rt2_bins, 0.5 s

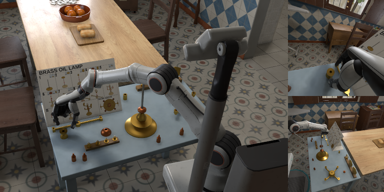R 577 575 828, -27 15 -95, 50 87 -1, 36, tips 21 27 176, 22 107 178, 9 62 105, -14 57 93, -30 56 84. Camera -686 578 1975, 75 -24 -62, -27 -96 5

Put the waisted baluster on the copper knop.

0 121 138 92 129 128 128 195 128 130 128 128 126 128 128 128 129 128 128 129 128 128 129
